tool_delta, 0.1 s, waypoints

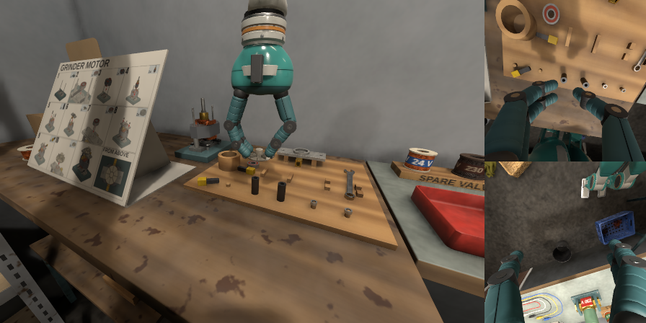R 393 -1 -202, 0 100 0, -72 0 70, 126, tips 0 -75 146, 12 74 147, -12 74 147. L 28 92 281, 0 100 0, 96 0 -27, 22, tips 0 20 146, 12 -19 147, -12 -19 147. Base. Head 44 23. Camera 194, 0 38 92, 100 0 0

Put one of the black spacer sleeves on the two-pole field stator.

L500500523500500500499t500500500i500500500m500500500 B500500500 E500496
